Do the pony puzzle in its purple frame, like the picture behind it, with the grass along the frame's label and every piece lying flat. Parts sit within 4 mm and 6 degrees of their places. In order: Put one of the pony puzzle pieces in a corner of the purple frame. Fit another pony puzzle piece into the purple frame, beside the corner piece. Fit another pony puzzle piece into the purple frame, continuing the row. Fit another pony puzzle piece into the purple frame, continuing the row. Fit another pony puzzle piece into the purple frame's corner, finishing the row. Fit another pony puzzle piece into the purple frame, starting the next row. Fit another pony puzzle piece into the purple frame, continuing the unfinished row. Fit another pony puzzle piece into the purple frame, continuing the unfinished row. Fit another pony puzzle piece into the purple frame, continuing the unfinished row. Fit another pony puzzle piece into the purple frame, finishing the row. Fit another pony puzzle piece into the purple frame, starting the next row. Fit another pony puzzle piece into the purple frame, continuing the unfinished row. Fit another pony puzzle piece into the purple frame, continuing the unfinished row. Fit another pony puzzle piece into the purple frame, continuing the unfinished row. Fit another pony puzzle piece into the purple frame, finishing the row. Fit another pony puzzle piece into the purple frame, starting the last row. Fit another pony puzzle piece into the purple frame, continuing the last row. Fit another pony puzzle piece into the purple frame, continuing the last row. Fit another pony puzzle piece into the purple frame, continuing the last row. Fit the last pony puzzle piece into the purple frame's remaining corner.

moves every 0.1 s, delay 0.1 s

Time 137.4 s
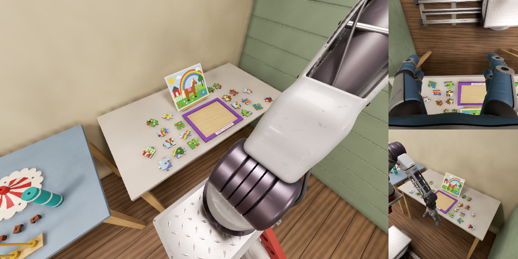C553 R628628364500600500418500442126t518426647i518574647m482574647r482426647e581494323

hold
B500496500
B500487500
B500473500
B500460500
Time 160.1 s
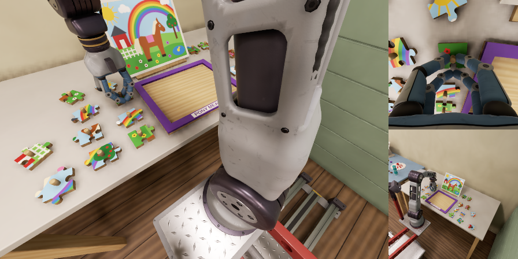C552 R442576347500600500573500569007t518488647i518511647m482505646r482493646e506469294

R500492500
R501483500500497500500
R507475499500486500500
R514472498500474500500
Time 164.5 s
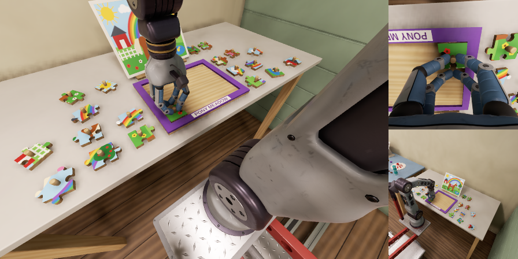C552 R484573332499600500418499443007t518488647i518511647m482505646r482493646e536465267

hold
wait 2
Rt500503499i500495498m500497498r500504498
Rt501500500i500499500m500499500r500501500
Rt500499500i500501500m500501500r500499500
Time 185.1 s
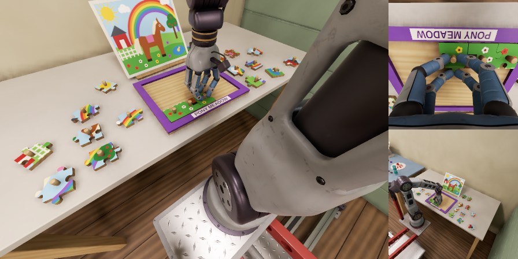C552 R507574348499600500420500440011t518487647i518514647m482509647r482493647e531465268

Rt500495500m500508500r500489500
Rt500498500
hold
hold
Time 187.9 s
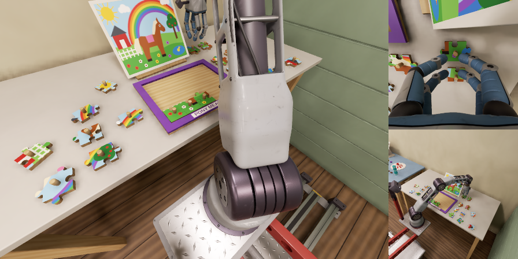C552 R503565441500600500440500580020t518482647i518518647m482518647r482482647e517495349

R500504502
hold
hold
hold
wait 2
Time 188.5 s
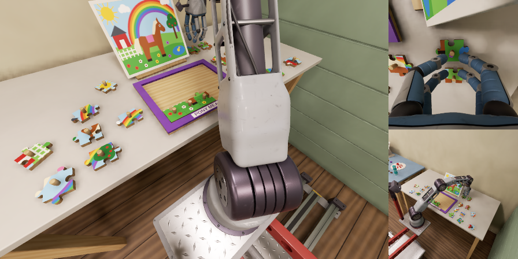C552 R503568444500600500442500581020t518482647i518518647m482518647r482482647e517497351

R499500499
hold
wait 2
R501506500
R501512499
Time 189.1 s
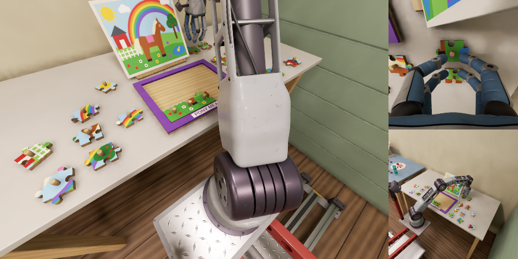C552 R503568444500600500442500581020t518482647i518518647m482518647r482482647e517496351

R501516499
R500516500t500502500i500498500m500498500r500502500
R500514500t500505500i500495500m500494500r500505500
R500511500t500505500i500495500r500505500
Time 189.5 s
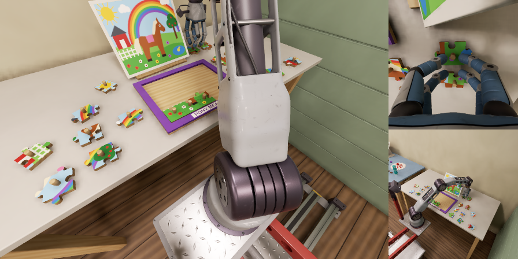C552 R503573443500600500442500581019t518483647i518518647m482517647r482482647e517497351

R500506500t500505500i500495500m500494500r500505500
Rt500505500i500495500m500494500r500505500
Rt500503500i500495500m500494500r500505500
Rt500500499i500500499m500494500r500505500
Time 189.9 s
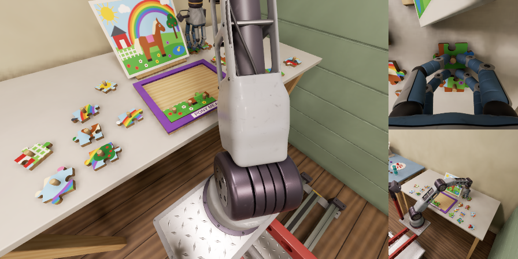C552 R503576443500600500442500581009t518488647i518513647m482511647r482488647e517497351

Rt500500499i500500499m500495499r500506499
Rt500503499i500497499m500498499r500501499
Rt500507498i500491497m500494497r500505497
Rt500508497i500488496m500492495r500508496
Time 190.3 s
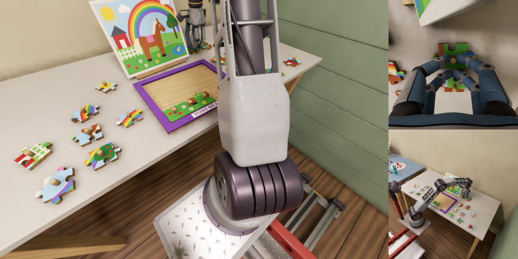C552 R503576443500600500442500581009t518488647i518513647m482506647r482492647e517497351

Rm500492496
Rr500507497
hold
R500499500
R500493500
R501484499
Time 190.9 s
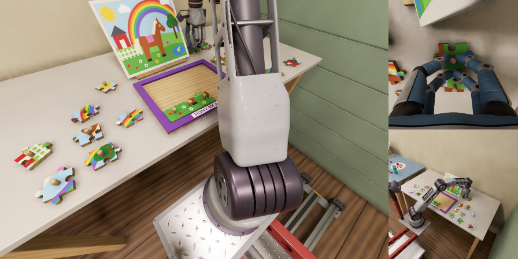C552 R503576443500600500442500581007t518489647i518512647m482505646r482493646e517497351

R502474494500503500500
R504468486500508500500
R507470471500514500500
R511479456500520500500
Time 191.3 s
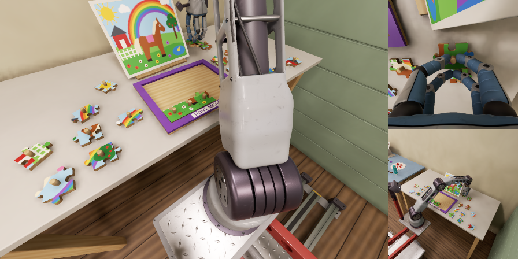C552 R504565440500600500448500585007t518489647i518512647m482505646r482493646e518494348

R514489447500524500500
R515496444500526500500
R514499443500529500500
R513499442500531500500
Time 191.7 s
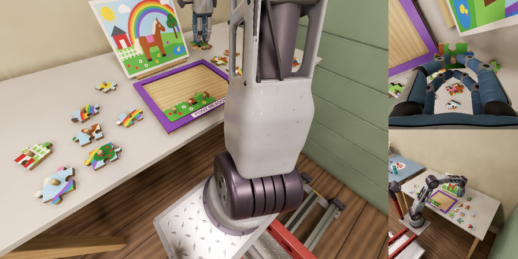C552 R510561418500600501480499598007t518489647i518512647m482505646r482493646e521479329

R513500442499532500500
R513500442499532500500
R512500443499532500500
R511499443499531500500
